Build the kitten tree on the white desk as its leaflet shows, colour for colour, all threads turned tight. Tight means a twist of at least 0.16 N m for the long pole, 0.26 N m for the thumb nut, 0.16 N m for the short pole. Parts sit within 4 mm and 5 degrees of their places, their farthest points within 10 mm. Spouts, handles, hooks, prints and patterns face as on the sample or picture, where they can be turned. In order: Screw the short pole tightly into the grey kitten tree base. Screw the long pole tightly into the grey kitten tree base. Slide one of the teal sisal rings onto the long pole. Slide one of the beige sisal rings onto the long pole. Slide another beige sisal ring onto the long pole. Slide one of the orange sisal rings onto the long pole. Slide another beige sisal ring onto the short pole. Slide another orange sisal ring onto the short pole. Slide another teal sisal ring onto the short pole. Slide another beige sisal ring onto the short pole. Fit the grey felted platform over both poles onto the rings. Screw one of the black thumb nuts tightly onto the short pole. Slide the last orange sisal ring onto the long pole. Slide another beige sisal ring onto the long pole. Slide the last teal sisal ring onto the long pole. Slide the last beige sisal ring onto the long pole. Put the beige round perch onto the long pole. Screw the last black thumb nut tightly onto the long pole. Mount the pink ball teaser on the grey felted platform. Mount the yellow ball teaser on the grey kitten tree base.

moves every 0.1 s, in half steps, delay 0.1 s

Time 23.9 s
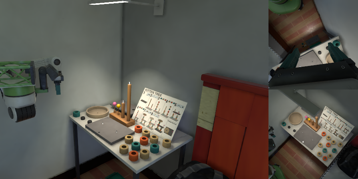C518 R362626603500600500460500592094e293582558

hold
Re499510504
Re499526512
Re500536516
R504504501500502500464e502542519
R512518511500506500500e509546525
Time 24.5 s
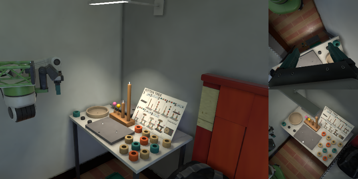C518 R362626603500600500460500592090e293586560

R522536521500512500500e520544531
R536558533500518500500e529540535
R547572539500522500500e538540539
R550580544500524500500e544542541
R551582546500524500500e547546539
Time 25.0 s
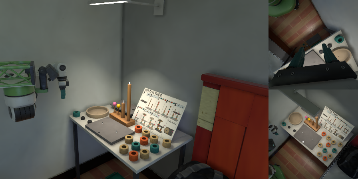C518 R371642612500600499476501597058e302600571

R551582546502524500500e546546535
R552582544502526500500e552540534
R551582546502526500500
R551582546502526498500e555560531
R551582546500524498500e558572525
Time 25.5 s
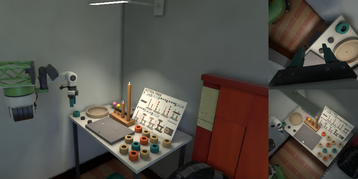C518 R383662623499600500497500600058e313609578

R551582546500524500500e565568523
R551580546502526500500
R551580546502526498500
R549578546502524498500
R546574541502522500500
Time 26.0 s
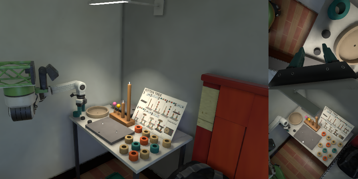C518 R397683635500600499520501598058e330625584

R536558533502518500500
R526538522500512498500
R512516513500506498500
hold
hold
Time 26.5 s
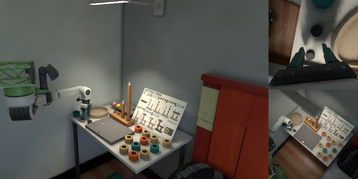C518 R404695641500600499532501595058e343631586

hold
hold
hold
R500498500
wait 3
R500496500
R500490500e500494500
R500482500e500486500
R500476498e500476500
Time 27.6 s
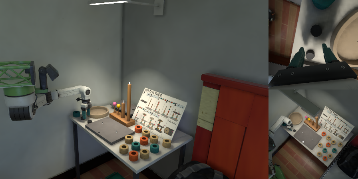C518 R404694641500600500532500595058e343630586

R500468498e500468500
R500460500e500462500
R500452500e500458500
R500448500e500454500
R500450500e500454500
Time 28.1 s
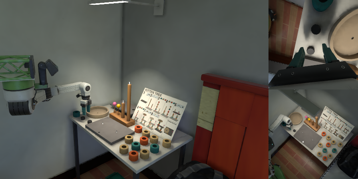C518 R404684641500600500532500595058e343622586

R500456500e500456500
R500460500e500458500
R500458500e500460500
R500460500e500462500
R500462498e500462500
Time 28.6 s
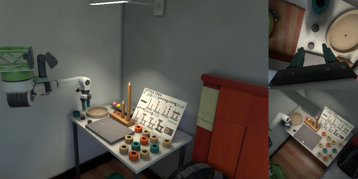C518 R404672641500600500532500595058e343610586

R500458500e500460500
R500460500e500462500
R500462500e500464500
R500466498e500464500
R500464500e500462500
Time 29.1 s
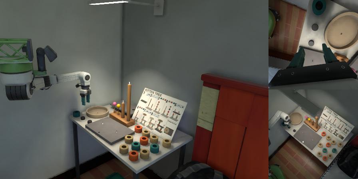C518 R404661641500600500532500595058e343598586

R500464500e500464500
R500462500e500466500
R500464500e500466500
R500466500e500466500
R500468500e498468498
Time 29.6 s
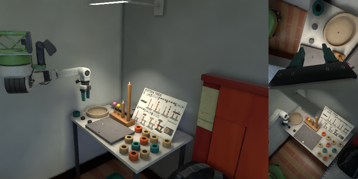C518 R404652641500600500532500595058e343589586

R500464500e500464500
R498466498e500466500
R498462500e498462500
R500460500e500462500
R500460500e500462500
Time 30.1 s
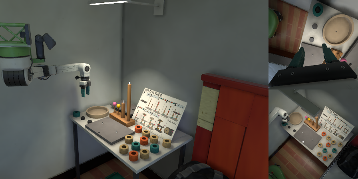C518 R404644641500600500532500595058e343581586

R500462498e500464500
R500464500e500464500
R500466500e500466500
R500466500e500466500
R500464500e500466500
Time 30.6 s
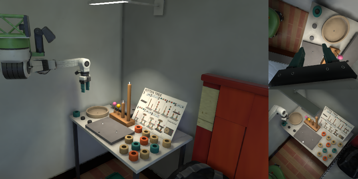C518 R404634641500600500532500595058e343572586

R500468500e500468500
R500468498e500468500
R500466498e500466500
R500464500e500466500
R500468500e500468500
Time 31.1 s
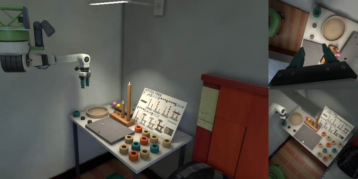C518 R404624641500600500532500595058e343561586

R500468500e500468500
R500470500e500470498
R500478500e500472498
R500488500e500482498
hold
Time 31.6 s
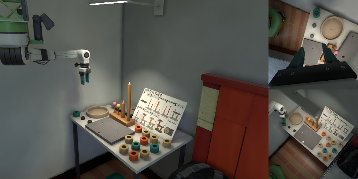C518 R404618641500600500532500595058e343555586

hold
hold
hold
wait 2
B502500500
B506499500
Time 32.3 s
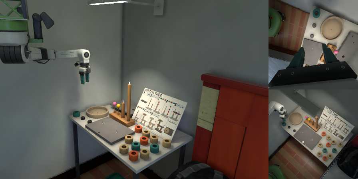C518 R404617641500600500532500595058e343554586

B511497500
R500498498 B517496500
R500498498 B522495500
B527495500
B530494500
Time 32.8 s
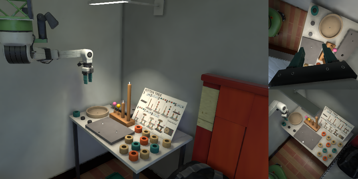C518 R413617643500600500532500595058e353554588

B533493500
B536492499
B538492499
B538492500
B538492500
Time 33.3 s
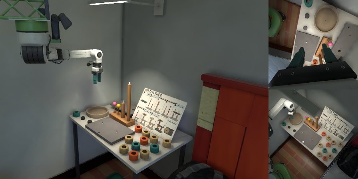C518 R430617646500600500532500595058e369554591

B538492500
B536492500
B533493500
B530494499
B527495499
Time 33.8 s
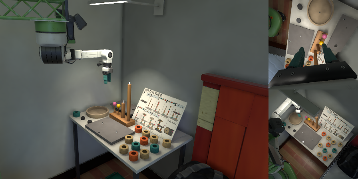C518 R452617650500600500532500595058e392554595

B522495500
B517496500
B512498500
B507499500
hold
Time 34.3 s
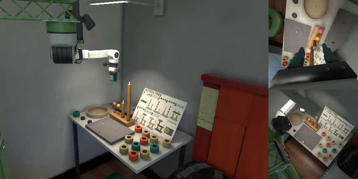C518 R461617652500600500532500595058e400554597

hold
hold
hold
hold
R500500500500460500500
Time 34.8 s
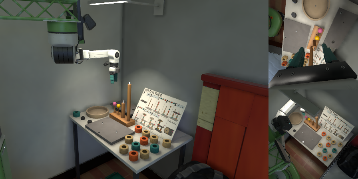C518 R462617652500600500532500595058e401554597

R500500500500420500500
R500500500500404500500
R500498500500402500500e500502500
R500498498500402500500
R500500498500402500500
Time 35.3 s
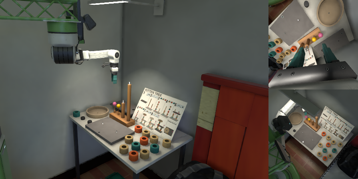C518 R462617652500600500453500588058e401555597

R500500500500402500500e500506498
R500500500500402500500
R500498500500402500500
R500500500500402500500e502502500
R500498500500402500500
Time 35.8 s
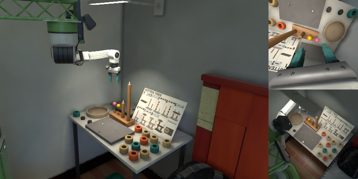C518 R462617652500600500404500528058e401557596

R498498500500400500500
R498500498500400500500
R500500500500408500500e500504498
R500500500500442500500
R500498500500478500500
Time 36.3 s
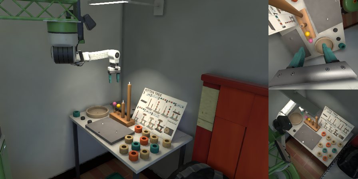C518 R462617652500600500417500444058e401558596

hold
hold
hold
R514510493500506500500
R530526484500510500500
R544552477500516500500
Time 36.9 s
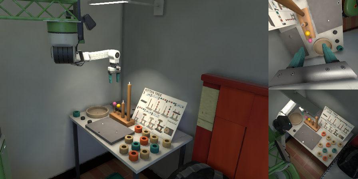C518 R463618652500600500417500444058e402559596

R548574478500520500500
R550588478500522500500
R548590478500522500500e547536490
R546590479500520500500e548534486
R541584482500518498500e548532486
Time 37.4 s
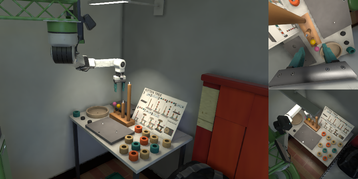C518 R475637646500600500409500459058e412568594

R534566487500514498500
R522546493502510500500
R511524496502506500500
hold
hold
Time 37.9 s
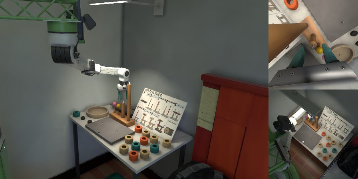C518 R483653643500600500405500470058e422574591

hold
hold
R500516500
R500534500
R500548498
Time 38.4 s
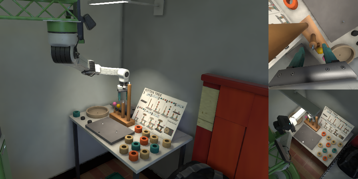C518 R483655644500600501405500470058e422574591

R500548498
R500550500
R500548500500500500463
R498544500
R500536500
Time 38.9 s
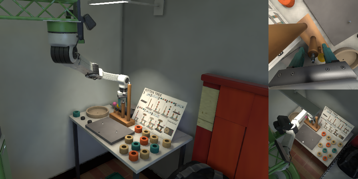C518 R483668643500600500405500470058e429579587

R500522500
hold
hold
hold
hold
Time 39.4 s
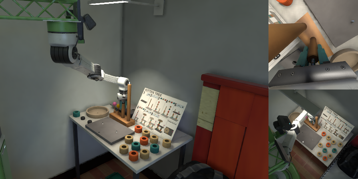C518 R483672643500600500405500470029e433580586

hold
hold
R500476500
R500450500500500500490
R493424503500498500500
R484418500498492500500e437472525
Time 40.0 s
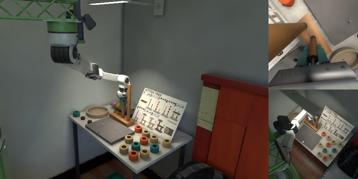C518 R482663644500600501405500470029e426578588

R466450476498480500500e419492515
R453494443498468500500e402520497
R454512414500464500500
R460506401500464500500
R469502391498464500500
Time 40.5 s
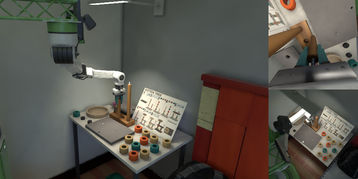C518 R473658631500600501414501449029e407580589

R478502389498464500500
R490502387498464500500e454534467
R500504387498464502500e470534469
R510506390498464502500e487538468
R519508396500468500500e499540469
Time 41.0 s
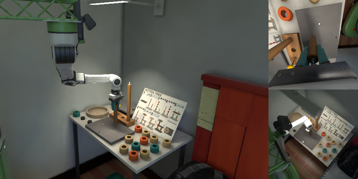C518 R470659602500600500435500424029e391590580

R519506416500474500500e505532477
R515504442500482500500
R508502471500490500500
hold
R500500500498500500500
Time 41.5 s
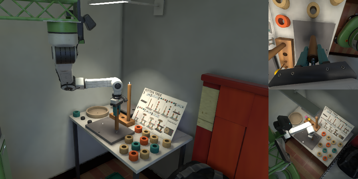C518 R473660586500600501449501414029e391597574

R500498500
R500498500
R500504500
R500516498
R500520498
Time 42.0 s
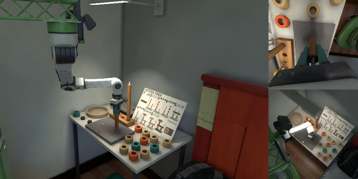C518 R474661586500600500449500414029e391598574

R500516498
R500510500
hold
hold
hold
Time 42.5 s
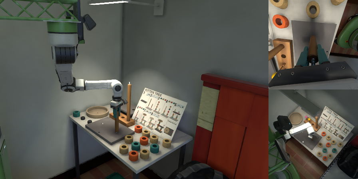C518 R474665586500600500449500414029e392599573

R500504500
R502508500
R502510500
R502510498
hold
hold
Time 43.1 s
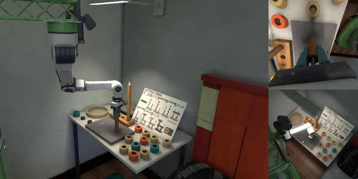C518 R474666586500600500449500414029e392600572

R500504500500544500500e500478518
R500504500500588498500
R500504500500608498500e504454538
R500504498500610500500
R500504498500610498500
